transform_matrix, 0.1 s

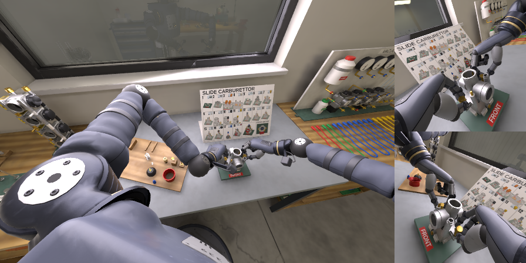R 520 23 83, -21 28 -94, 22 95 23, 3, tips 11 39 121, 24 63 125, 2 51 119, -10 40 62, -21 40 56. L 452 103 85, 30 -28 -91, -95 -22 -24, 9, tips 20 -35 123, 21 -60 125, 7 -59 124, -10 -41 58, -21 -40 53. Base. Head 32 48. Camera 116 41 631, 56 36 -74, 54 -84 0
right matrix: -0.952 0.221 -0.213 0.520 0.157 0.947 0.280 0.023 0.264 0.233 -0.936 0.083; gripper: 0.003; thumb: 0.011 0.039 0.121; index: 0.024 0.063 0.125; middle: 0.002 0.051 0.119; ring: -0.010 0.040 0.062; little: -0.021 0.040 0.056
left matrix: 0.138 -0.945 0.296 0.452 -0.935 -0.223 -0.276 0.103 0.327 -0.239 -0.914 0.085; gripper: 0.009; thumb: 0.020 -0.035 0.123; index: 0.021 -0.060 0.125; middle: 0.007 -0.059 0.124; ring: -0.010 -0.041 0.058; little: -0.021 -0.040 0.053
base: 0.000 0.000 0.000
head: 0.566 0.838

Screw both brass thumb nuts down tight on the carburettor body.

right matrix: -0.828 0.553 -0.093 0.518 0.494 0.797 0.347 0.029 0.266 0.241 -0.933 0.085; gripper: 0.000; thumb: 0.020 0.067 0.108; index: 0.020 0.043 0.118; middle: 0.005 0.048 0.119; ring: -0.010 0.040 0.060; little: -0.020 0.041 0.055
left matrix: -0.226 -0.959 0.174 0.454 -0.915 0.148 -0.374 0.103 0.333 -0.244 -0.911 0.085; gripper: 0.000; thumb: 0.017 -0.056 0.115; index: 0.022 -0.050 0.121; middle: 0.006 -0.050 0.120; ring: -0.010 -0.042 0.057; little: -0.021 -0.041 0.051
